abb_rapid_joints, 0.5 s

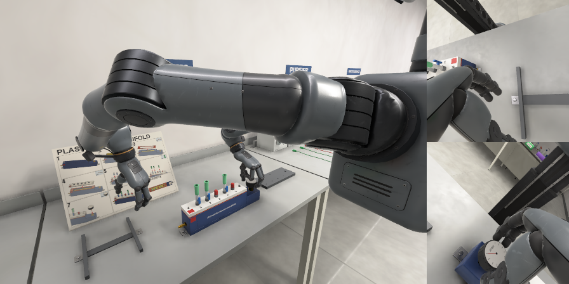R joints 85 12 -87 63 119 -99 -132, 479 51 87, -1 2 -100, -95 -30 1, 54, tips 17 11 124, 27 81 125, 6 82 125, -13 40 66. L joints 80 86 -110 65 -53 73 22, 527 516 133, 37 23 -90, 67 60 44, 72, tips 17 -2 124, 28 -91 125, 6 -91 125, -13 -41 67. Torso joints 727. Base. Camera -87 522 491, 84 -44 -30, -47 -88 -2
T_ROB_R: MoveAbsJ [84.6,11.8,-86.6,63.0,118.8,-99.4,-132.2], vmax, fine, tool0;
T_ROB_R: g_MoveTo 53.7;
T_ROB_R: Set_thumb [17.1,11.4,123.7];
T_ROB_R: Set_index [26.7,81.3,125.0];
T_ROB_R: Set_middle [5.6,81.9,125.0];
T_ROB_R: Set_ring [-13.1,40.1,66.4];
T_ROB_L: MoveAbsJ [79.7,85.6,-110.2,64.8,-52.5,73.1,22.3], vmax, fine, tool0;
T_ROB_L: g_MoveTo 71.9;
T_ROB_L: Set_thumb [16.9,-2.2,123.8];
T_ROB_L: Set_index [27.6,-90.5,124.9];
T_ROB_L: Set_middle [5.6,-90.6,124.8];
T_ROB_L: Set_ring [-13.1,-40.6,66.5];
Set_torso [726.9];
Set_base [0.0,0.0,0.0];

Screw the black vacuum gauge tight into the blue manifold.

T_ROB_R: MoveAbsJ [85.1,10.0,-87.2,62.1,116.4,-101.7,-136.5], vmax, fine, tool0;
T_ROB_R: g_MoveTo 53.4;
T_ROB_R: Set_thumb [17.2,11.1,123.7];
T_ROB_R: Set_index [26.5,81.9,125.0];
T_ROB_R: Set_middle [5.6,82.3,125.0];
T_ROB_R: Set_ring [-13.3,40.7,65.8];
T_ROB_L: MoveAbsJ [79.6,85.6,-110.2,64.7,-52.5,73.1,22.2], vmax, fine, tool0;
T_ROB_L: g_MoveTo 72.2;
T_ROB_L: Set_thumb [17.0,-2.3,123.8];
T_ROB_L: Set_index [27.7,-90.7,124.9];
T_ROB_L: Set_middle [5.6,-90.8,124.8];
T_ROB_L: Set_ring [-13.3,-40.6,66.6];
